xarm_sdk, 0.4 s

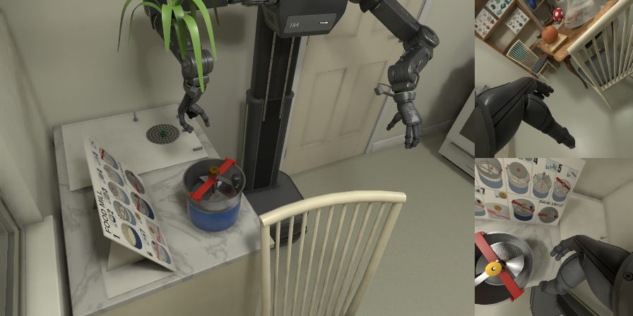R 354 -471 288, 27 42 -87, -48 -72 -50, 50, tips 13 8 104, 20 71 105, 5 71 105, -8 34 55, -18 33 50. L 533 159 257, 0 0 -100, -100 0 0, 81, tips 13 10 103, 18 -89 104, 3 -89 105, -11 -90 102, -24 -88 86. Base. Camera 1180 -667 898, -70 28 -65, 33 94 6
right.set_servo_cartesian([354.4, -470.6, 288.3, -150.1, 0.2, -33.8])
right.set_gripper_position(529)
right.move_thumb(12.7, 7.9, 104.2)
right.move_index(19.7, 70.6, 105.3)
right.move_middle(4.9, 70.6, 105.3)
right.move_ring(-8.3, 33.9, 55.5)
right.move_little(-17.7, 32.6, 50.5)
left.set_servo_cartesian([532.9, 158.6, 256.9, 179.9, 0.1, -90.0])
left.set_gripper_position(850)
left.move_thumb(12.6, 10.3, 103.3)
left.move_index(17.7, -89.0, 104.3)
left.move_middle(3.3, -89.5, 105.3)
left.move_ring(-10.6, -90.1, 102.1)
left.move_little(-23.7, -87.8, 85.8)
base.move(0.0, 0.0, 0.0)

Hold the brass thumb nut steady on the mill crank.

finish()
